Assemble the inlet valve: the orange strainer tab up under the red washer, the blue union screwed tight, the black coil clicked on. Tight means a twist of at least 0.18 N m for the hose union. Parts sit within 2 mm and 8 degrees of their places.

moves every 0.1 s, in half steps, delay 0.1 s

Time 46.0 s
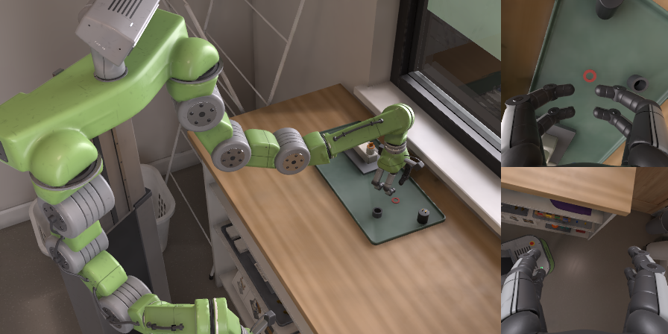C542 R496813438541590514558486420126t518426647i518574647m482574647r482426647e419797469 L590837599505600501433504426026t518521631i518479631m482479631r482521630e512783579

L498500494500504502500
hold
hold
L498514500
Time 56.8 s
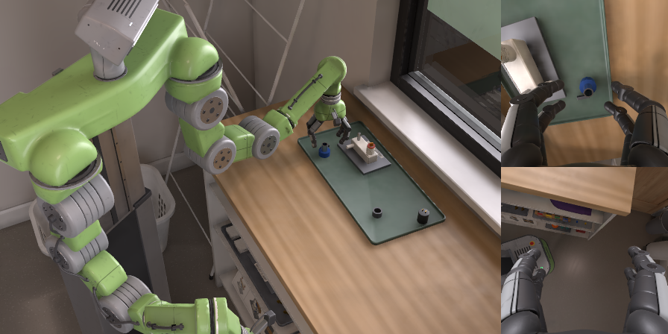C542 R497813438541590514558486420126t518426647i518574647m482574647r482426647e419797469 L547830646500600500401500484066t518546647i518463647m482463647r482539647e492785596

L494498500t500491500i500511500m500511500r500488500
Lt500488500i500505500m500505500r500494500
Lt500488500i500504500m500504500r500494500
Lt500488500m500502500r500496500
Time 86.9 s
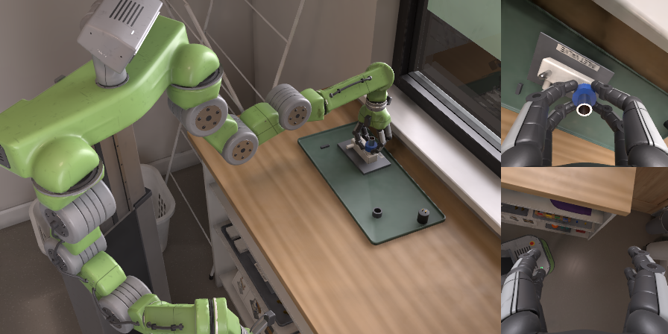C542 R496813438541590514558486420126t518426647i518574647m482574647r482426647e419797469 L579829636500600500578500438018t518517647i518482647m482481646r482517647e513761597

Lt500485494i500519492m500518492r500480491
Lt500477489i500529485m500527485r500470484
L498498500500520500500t500482491i500524488m500521489r500475488
L498496500500560500500t500487494i500519492m500516493r500481492
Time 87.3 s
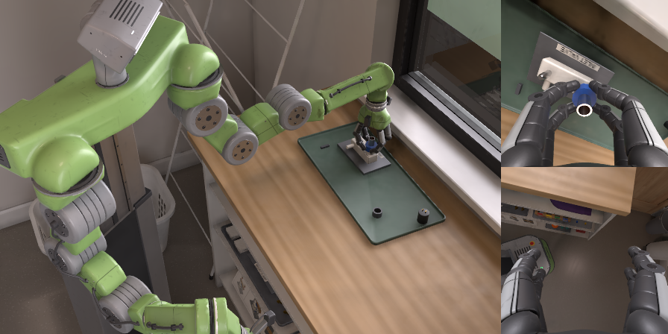C542 R496813438541590514558486420126t518426647i518574647m482574647r482426647e419797469 L579829636500600500578500437011t519513646i518485646m482486645r482514646e513761597

L498496500500592500500t499489495i500517493m500513494r500483493
L498496500500602500500i500518492m500514493r500482492
L498496500500604500500t499487494i500520491m500517492r500480491
L496496500500604498500t499486494i500522490m500519492r500478490
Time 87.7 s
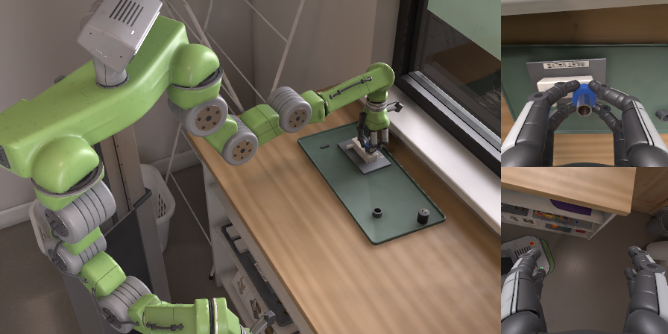C542 R496813438541590514558486420126t518426647i518574647m482574647r482426647e419797469 L579829636500600500526500404012t519513646i518485646m482485645r482514646e513763597

L498496500500604498500t499484492i500524488m500521490r500476488
L498496500500604500500
L498496500500604500500
L498496500500602500500
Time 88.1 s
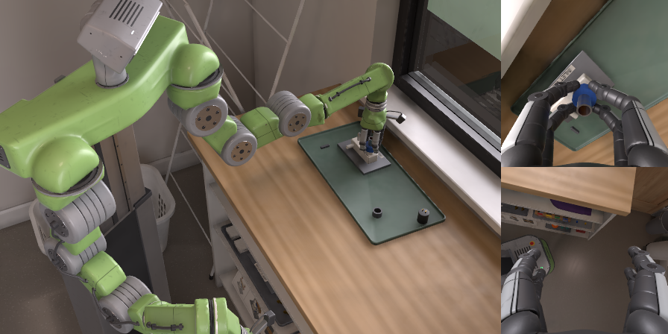C542 R496813438541590514558486420126t518426647i518574647m482574647r482426647e419797469 L579829636500600500455500411011t519513646i518486646m482486645r482514646e513766597

L498496500500602500500
L498496500500604500500t499483492i500525487m500522489r500475488
L498496500500604500500
L498496500500604500500
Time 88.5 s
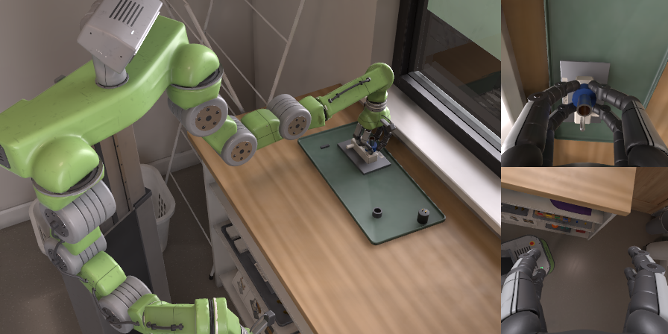C542 R496813438541590514558486420126t518426647i518574647m482574647r482426647e419797469 L579830636500600500407500464011t519513646i518486646m482486645r482514646e513769597

L498496500500604498500
L498496500500602498500
L498496500500596500500
L498496500500580500500
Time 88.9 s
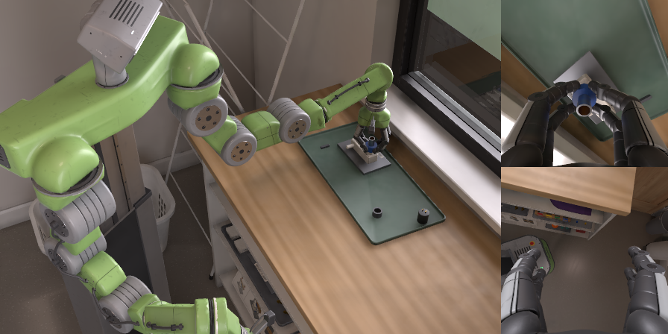C542 R496813438541590514558486420126t518426647i518574647m482574647r482426647e419797469 L579830636500600500406500535011t519513646i518486646m482486645r482514646e513772597

L498496500500568500500t499485494i501522490m501519492r501477490
L498496500500564500500t499484492i501525488m501521490r501475488
L498496498500566500500
L498496498500564498500t498486493i501524488m501518491r501477489
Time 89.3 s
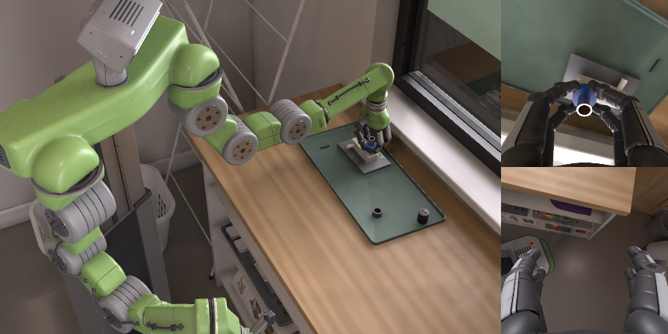C542 R496813438541590514558486420126t518426647i518574647m482574647r482426647e419797469 L579830636500600500434500575011t520512646i518485646m482488645r482513646e513773597

L496496500500564498500t497488495i501522490m501514494r501480491
L496496500500566500500t497489495i501520491m501511495r501482492
L496496500502552500500t498490495i500518492m500512494r500483492
L496496500502528500500t498492496i500516493m500510495r500485493
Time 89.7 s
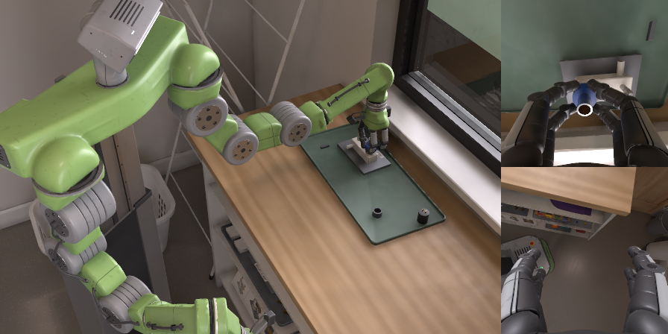C542 R496813438541590514558486420126t518426647i518574647m482574647r482426647e419797469 L580830636500600500473500596010t521511645i518485646m482489645r482512646e513775597

L494496500500510500500t497493497i500515494m500508496r500488495
Lt496495498i500514495m500506497r500489496
hold
Li500513495m500505497r500490496
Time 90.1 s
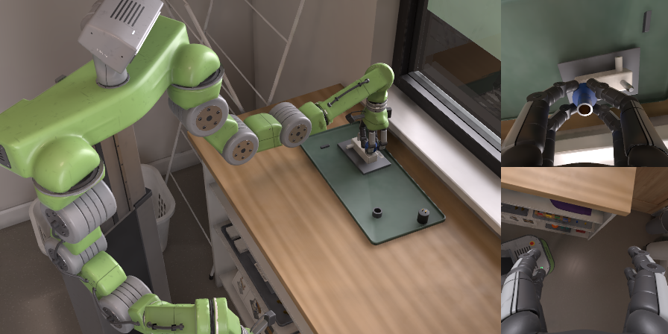C542 R496813438541590514558486420126t518426647i518574647m482574647r482426647e419797469 L580830636500600500479500598010t522510645i518484646m482489645r482512646e513776597

Lt498497499i500511496m500503498r500492497
Lt498506500i500502498m500495500r500502499
Lt498515501i500491500m500485502r500513501
Lt498519501i500488500m500482502r500516501
Lt498516501i500487501m500483502r500516501
L498498498t498507501i500493501m500492501r500508501
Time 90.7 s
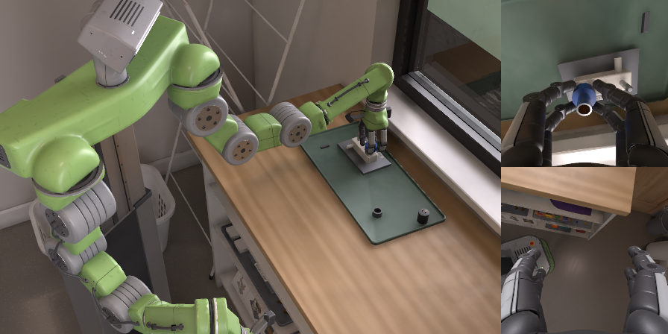C542 R496813438541590514558486420126t518426647i518574647m482574647r482426647e419797469 L579829636500600500480500598029t520523646i518477646m482478646r482522646e513776597

Lr500503500
Lt499499500m500501500
L496488500
L496466500i500501500
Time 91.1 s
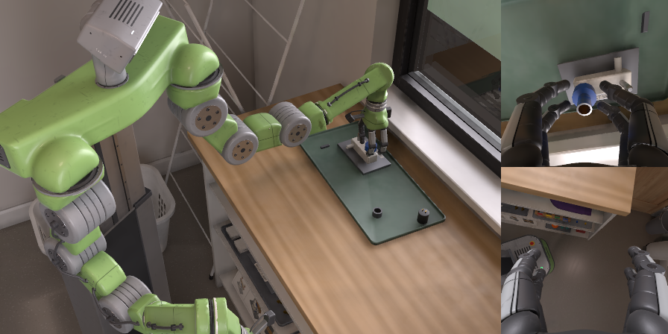C542 R496813438541590514558486420126t518426647i518574647m482574647r482426647e419797469 L579829636500600500480500598043t518530647i518470647m482470647r482529647e513775597

L498440496500496498500
L500418490498490498500
L509426474494474494500
L519458453486450488500
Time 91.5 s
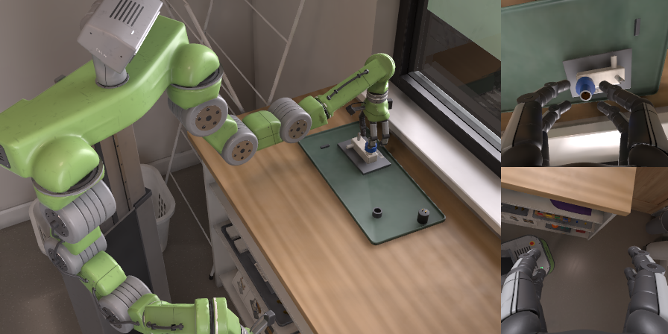C542 R496813438541590514558486420126t518426647i518574647m482574647r482426647e419797469 L580821636501600500478500598042t518529646i518471647m482471647r482529646e513771597

L526492435478432485500
L528508431474424485500
L530514429472424485500
L530516429470426487500
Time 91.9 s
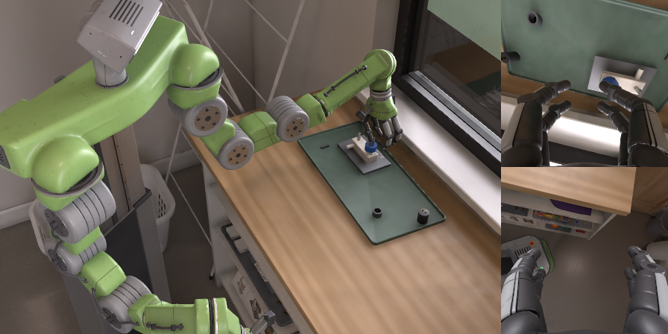C542 R496813438541590514558486420126t518426647i518574647m482574647r482426647e419797469 L585815624513599491440515578042t518529646i518471647m482471647r482529646e511769593

L528516429466426489500
L528516429464428491500
L528516429460430495500
L530516431458430497500
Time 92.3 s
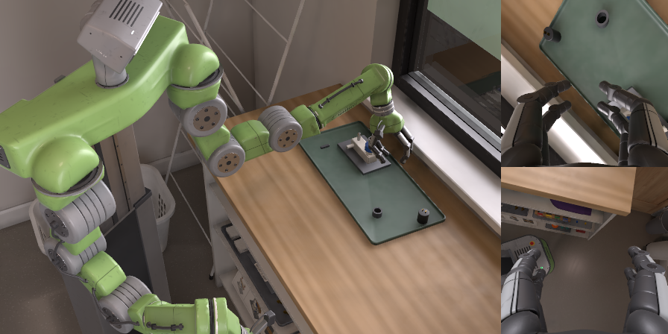C542 R496813438541590514558486420126t518426647i518574647m482574647r482426647e419797469 L592818609528594480411533532042t518529646i518471647m482471647r482529646e506773588

L530518429456432499500
L530518429454434499500
L528518429450434501500
L528518429448436502500
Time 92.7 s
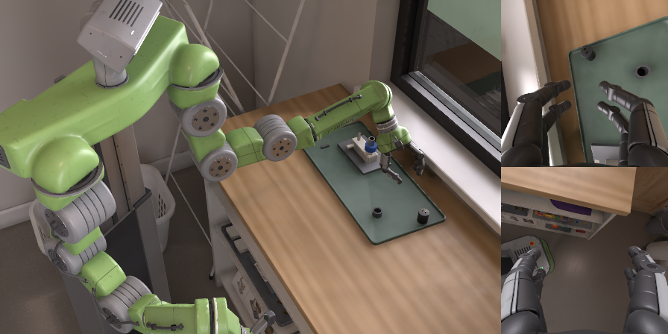C542 R496813438541590514558486420126t518426647i518574647m482574647r482426647e419797469 L599822594541586469409535476042t518529646i518471647m482471647r482529646e503776583

L528518431448442504500
L528516437450448505500
L522512447456456505500
L515508458466468503500
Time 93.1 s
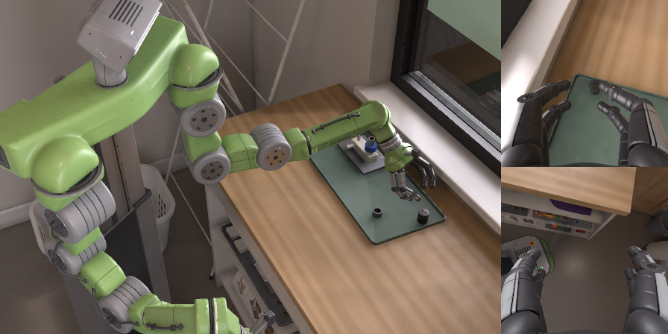C542 R496813438541590514558486420126t518426647i518574647m482574647r482426647e419797469 L606826580553575460428515432042t518529646i518471647m482471647r482529646e500780579

L509504474478480501500
hold
hold
hold
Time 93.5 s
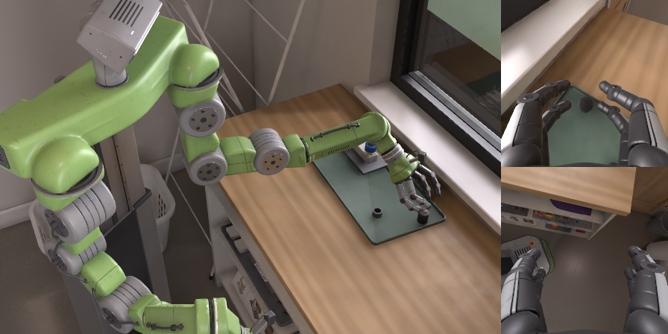C542 R496813438541590514558486420126t518426647i518574647m482574647r482426647e419797469 L609827574558569457440500420042t518529646i518471647m482471647r482529646e499782577

Re498492502 L502512492e506494498
L504528486
L504538488
L500540494500500500500
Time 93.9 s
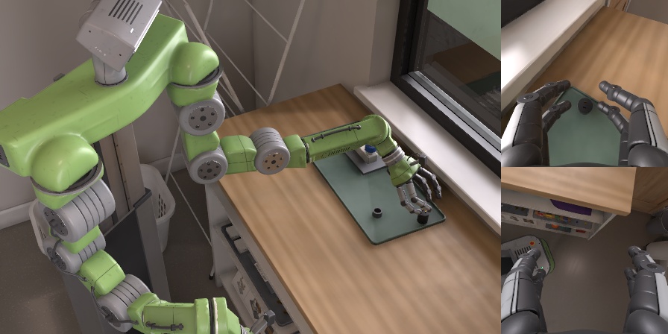C542 R496813438541590514558486420126t518426647i518574647m482574647r482426647e419796469 L610830572559568457440500420042t518529646i518471647m482471647r482529646e499781577

L498530498
L496520500
L496508500
L496502500
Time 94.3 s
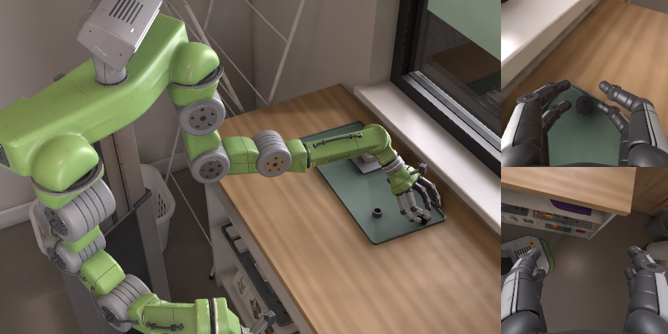C542 R496813438541590514558486420126t518426647i518574647m482574647r482426647e419797469 L610836572558569456440500420042t518529646i518471647m482471647r482529646e500783577

hold
hold
Lt500495500i500506500m500506500r500495500
Lt500489500m500511500r500489500
Lt500493500m500506500
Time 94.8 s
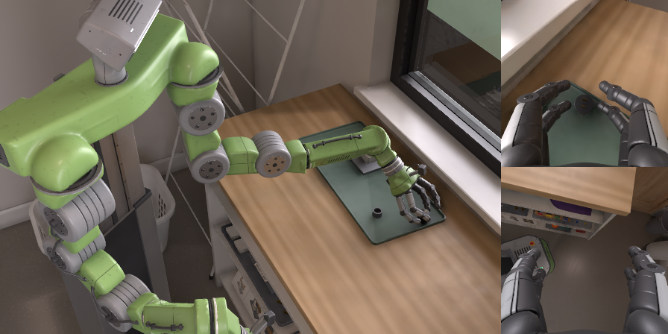C542 R496813438541590514558486420126t518426647i518574647m482574647r482426647e419796469 L610837572558569457440500420040t518528646i518472647m482472647r482529646e500784577

Lt500495500i500506500m500506500r500495500
Lt500497499i500506498m500506498r500495498
Lt500486495i500521492m500522491r500480492
Lt500477489i500533483m500535482r500466483
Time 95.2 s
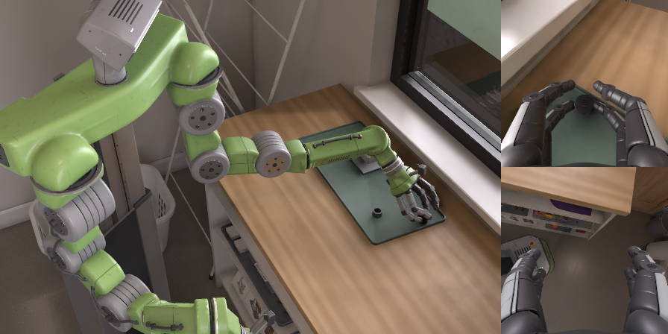C542 R496813438541590514558486420126t518426647i518574647m482574647r482426647e419796469 L610837572558569457440500420024t518520646i518480647m482479647r482521647e500784577

Lt500478489i500531483m500538480r500464481
L498486500t500511505i500487507m500501501r500499501
L498466502i500485507r500499501
L492444510500498500500i500485507r500498501
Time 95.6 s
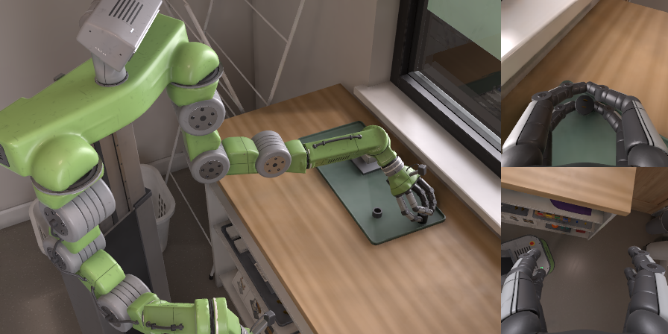C542 R496813438541590514558486420126t518426647i518574647m482574647r482426647e419797469 L610837572558569457440500420000t518508642i518496640m482481646r482520646e500783577

L481428525500494502500
L469430547502490502500t500501500m500504499r500496499
L456442571502486502500i500499500r500495499
L448460585502482504500m500505499
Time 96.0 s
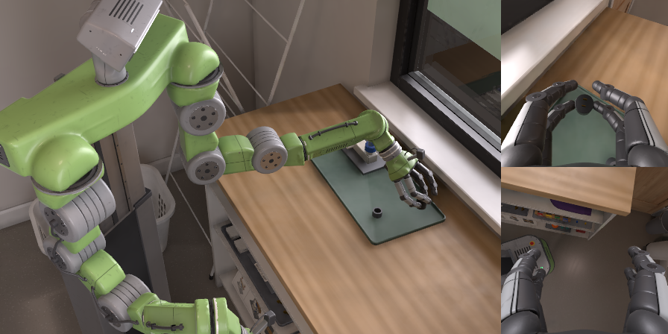C542 R496813438541590514558486420126t518426647i518574647m482574647r482426647e419796469 L607824577560569459444500417021t518519647i518482647m482479648r482521648e496780577

L443470590500480504500r500494499
L443476590500480502500m500506498r500494498
L443476592500480502500
L445476592502480502500m500507498r500494498
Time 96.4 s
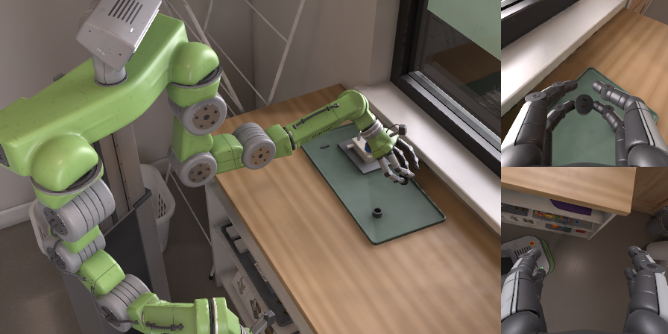C542 R496813438541590514558486420126t518426647i518574647m482574647r482426647e419796469 L597818595563570468455500411021t518519647i518482647m482479648r482521648e488779580

Re500498500 L445476590502480502500m500507498r500493498e476502513
L443476592500480500500
L443476592500480500500m500508497
L443476592500480500500r500492497
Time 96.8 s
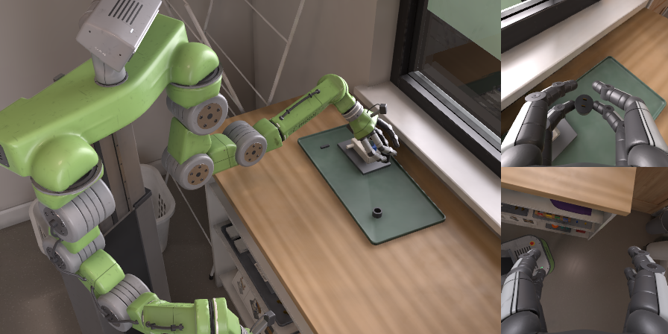C542 R496813438541590514558486420126t518426647i518574647m482574647r482426647e418796469 L587814612566571476466500406021t518519647i518482647m482479647r482520647e483779582

L443474590500480498500m500509497
L443478590500480498500
L443482590500480498500m500509497r500491497
L447498587500482498500m500510497
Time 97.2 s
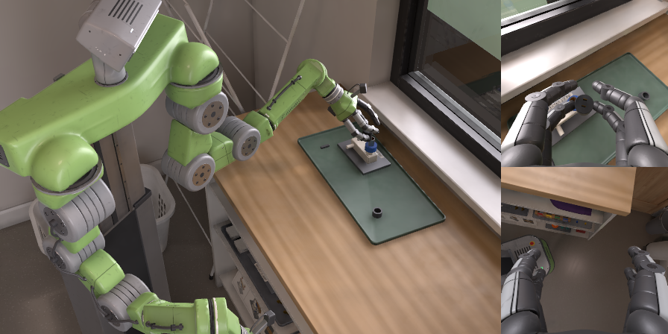C542 R496813438541590514558486420126t518426647i518574647m482574647r482426647e419796469 L575808633570570487482500402021t518519647i518482647m482479647r482520647e479777586

L452520577500482498500
L462536559500486498500
L475536539502490498500m500511497r500490497
L485526520
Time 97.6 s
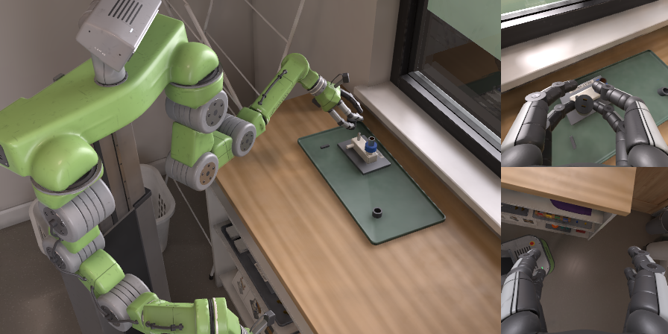C542 R496813438541590514558486420126t518426647i518574647m482574647r482426647e419796469 L567811648572569494492499400021t518519647i518482647m482479647r482520647e476778590

L492510508m500512496
Lr500489497
hold
Lm500512496r500489496
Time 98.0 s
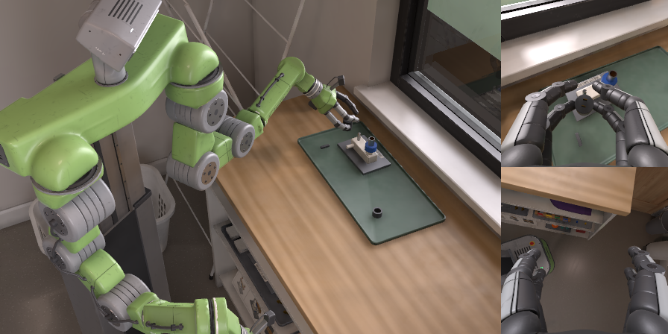C542 R496813438541590514558486420126t518426647i518574647m482574647r482426647e419796469 L564815652573569497495500400021t518519647i518482647m482480647r482520647e476779591

Lr500488496
Lm500513496
L498496498r500488496
Lr500487496
Lm500514496
L496498498
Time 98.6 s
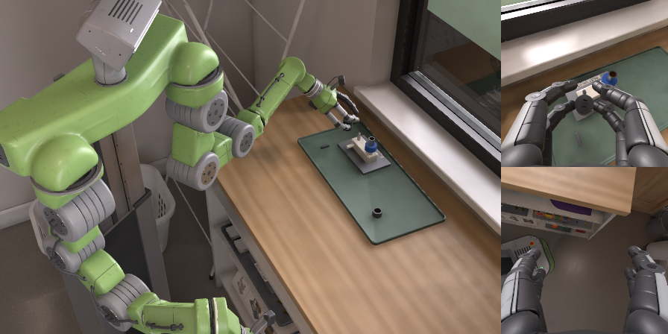C542 R496813438541590514558486420126t518426647i518574647m482574647r482426647e419796469 L564815652573569497495500400021t518519647i518482647m482480647r482520647e476779591

hold
Lm500514495r500486495
Re494490502 L500496500e502488500
L514498498m500515495
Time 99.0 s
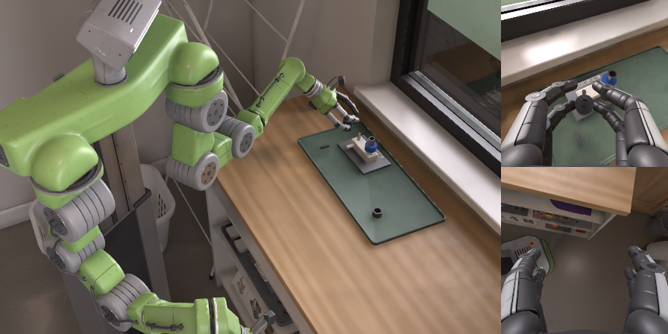C542 R496813438541590514558486420126t518426647i518574647m482574647r482426647e419796469 L564815652573569497495500400021t518519647i518482647m482480647r482520647e476779590

L532498499r500485495
L540502497
L542500499m500515494
L528510499m500516494r500484495
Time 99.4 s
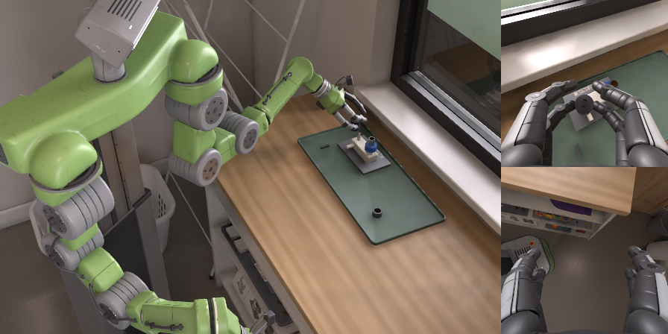C542 R496813438541590514558486420126t518426647i518574647m482574647r482426647e418795470 L571815652573569497495500400021t518519647i518482647m482480647r482520647e479778592

L512516498
L500520498
L496522500
L496526500m500516494r500483494
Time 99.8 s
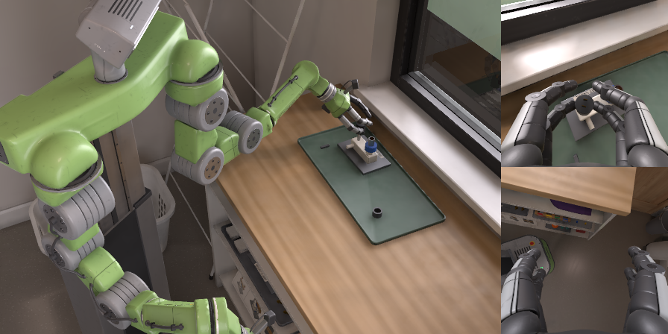C542 R496813438541590514558486420126t518426647i518574647m482574647r482426647e418795470 L575819652573569497495500400021t518519647i518482647m482480647r482520647e481778593

L496526500
L498526500m500517494
L498524500r500482494
L498512500
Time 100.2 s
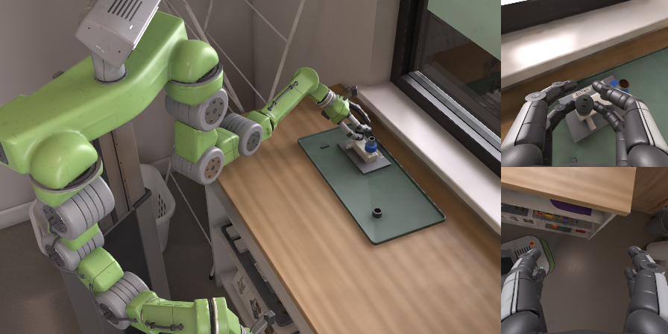C542 R496813438541590514558486420126t518426647i518574647m482574647r482426647e418795470 L574825652573569497495500400021t518519647i518482647m482481647r482520647e481780593

hold
L498498500m500517493r500481493
hold
Lt500503500i500497500m500514494r500484494
Lt500507500i500492500m500509495r500489494
Lt500507500i500493500m500508495r500490495
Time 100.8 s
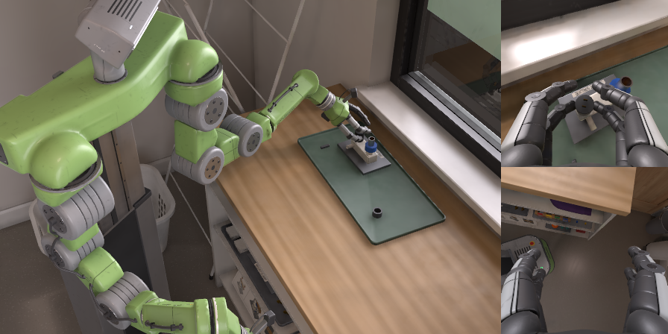C542 R496813438541590514558486420126t518426647i518574647m482574647r482426647e418795470 L574826652573569497495500400021t518519647i518481647m482481647r482520647e481781593

Lm500507496r500491495
Lm500506496r500493496
Lm500505497r500494497
L496494500m500504498r500495498
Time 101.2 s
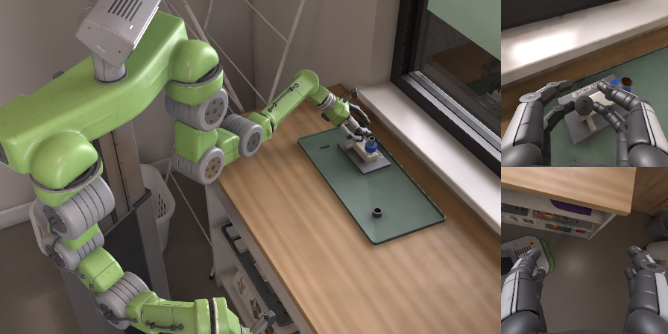C542 R496813438541590514558486420126t518426647i518574647m482574647r482426647e418795470 L575827652573569497495500400035t518526647i518474647m482479645r482520645e481781593

L496482498m500503499r500495499
L496470498m500503500r500496499
L498466498m500502500r500497500
L498468500m500501501r500499500
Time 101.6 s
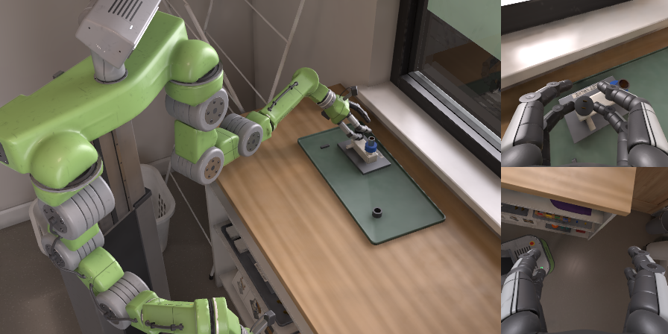C542 R496813438541590514558486420126t518426647i518574647m482574647r482426647e418795470 L574824652573569497495500400036t518526647i518474647m482479644r482521644e481780593

L498480500m500501501r500500501
Lm500500501r500501501
Lm500500501r500501501
Lm500499500r500502500
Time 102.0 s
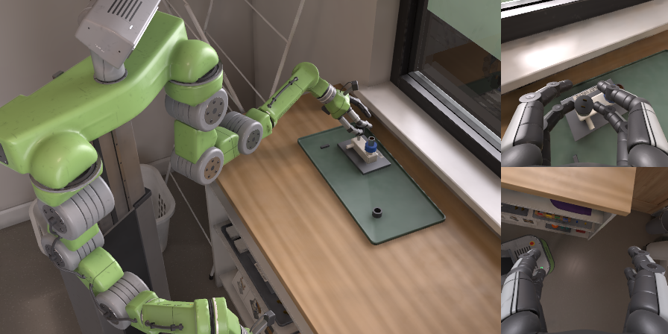C542 R496813438541590514558486420126t518426647i518574647m482574647r482426647e418795470 L574820652573569497495500400036t518526647i518474647m482478646r482522646e481779593

Lm500498500r500503500
Lt500497500i500503500m500502500r500498501
Lt500492500i500509500m500508501r500492501
Lt500488500i500512500m500510501r500490501
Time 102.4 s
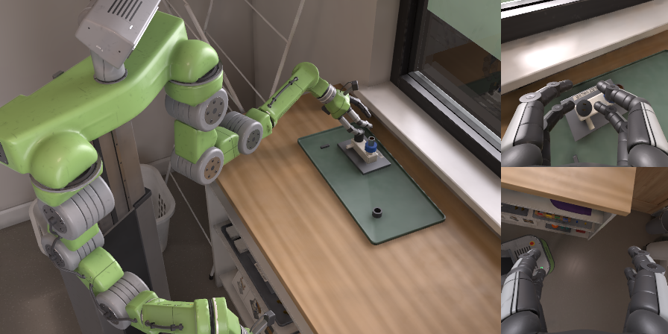C542 R496813438541590514558486420126t518426647i518574647m482574647r482426647e418795470 L574820652573569497495500400035t518526647i518475647m482477646r482524646e481779593

Lt500490497i500515495m500513495r500487495
Lt500499500i500502500m500502500r500498500
Lt500499500i500501500m500502500r500499500
Lt500486495i500518492m500519492r500481492
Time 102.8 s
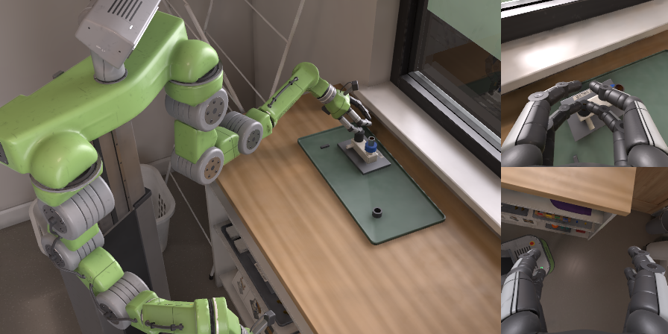C542 R496813438541590514558486420126t518426647i518574647m482574647r482426647e418795470 L575820652573569497495500400012t518515645i518487645m482488645r482512645e481779593

Lt500500501i500500501m500500501r500500501
Lt500496499i500507498m500507498r500493498
Lt500505503i500492504m500492503r500507503
hold
